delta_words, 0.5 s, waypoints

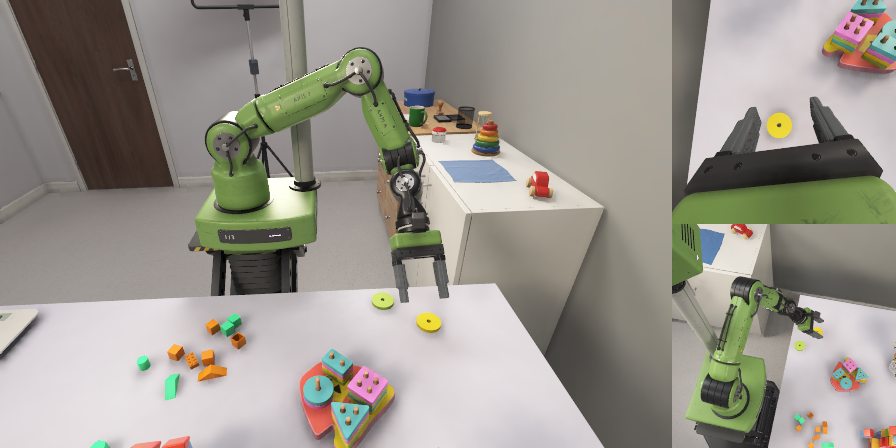R 161 473 525, 9 73 -68, -99 0 -13, 70. Camera 559, -1 51 86, 100 3 0

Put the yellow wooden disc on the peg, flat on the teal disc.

R right 18 down 34 away 14 ccw 5 tipright 1
